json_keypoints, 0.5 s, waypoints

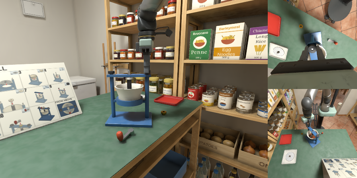R 530 -285 233, 0 0 -100, -51 86 0, 27. Base. Camera 166 212 292, 65 -73 -22, -75 -66 -2
{"arm": {"points": [529.9, -284.8, 352.6, 541.9, -305.2, 232.7, 518.1, -264.8, 232.6]}, "base": [0.0, 0.0, 0.000]}

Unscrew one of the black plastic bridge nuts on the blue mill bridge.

{"arm": {"points": [529.7, -284.9, 352.8, 539.9, -284.5, 232.8, 519.9, -285.2, 232.7]}, "base": [-0.2, 0.0, 0.000]}
